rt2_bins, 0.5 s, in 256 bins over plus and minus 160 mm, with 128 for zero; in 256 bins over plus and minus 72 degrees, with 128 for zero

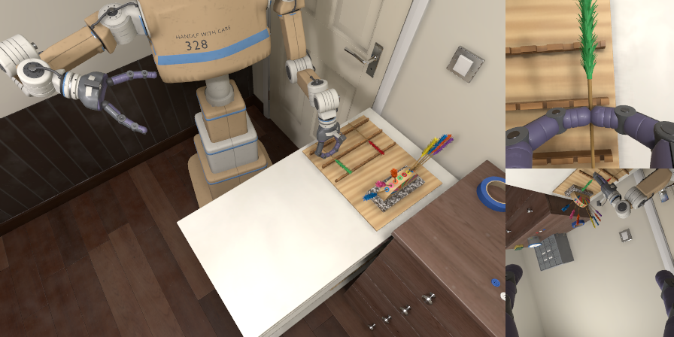R 404 -252 491, 28 88 -37, -85 41 33, 126, tips 0 -74 146, 0 74 147. L 474 287 73, 29 8 -95, 22 -98 -1, 0, tips 0 8 130, 0 -6 130. Base. Camera 1042 -173 1062, -52 15 -84, 33 94 -4

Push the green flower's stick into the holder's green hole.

0 128 128 128 128 128 128 0 128 128 128 128 128 128 192 177 184 153 72 106 255 128 125 127 128 130 127 128 128 128
